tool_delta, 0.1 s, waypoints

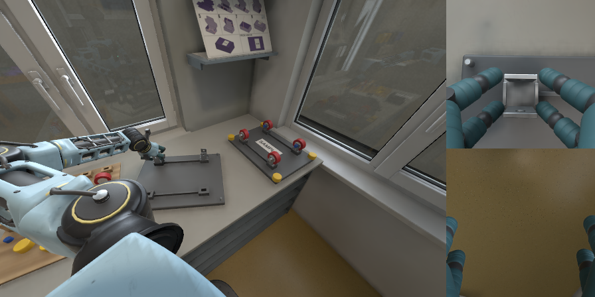R 328 692 -232, 0 100 0, 57 -1 82, 112, tips 19 -66 131, 19 66 131, -19 66 131, -19 -66 131. L -338 518 547, -5 85 52, 100 1 9, 32, tips 19 24 130, 19 -24 131, -19 -24 131, -19 24 130. Base. Head 44 41. Camera 1262, 0 65 76, 100 0 0

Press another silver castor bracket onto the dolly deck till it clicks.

R500500500t500500500i500500500m500500500r500500500 L507500489500500500511t500506500i500494500m500494500r500506500 B500500499 E499500
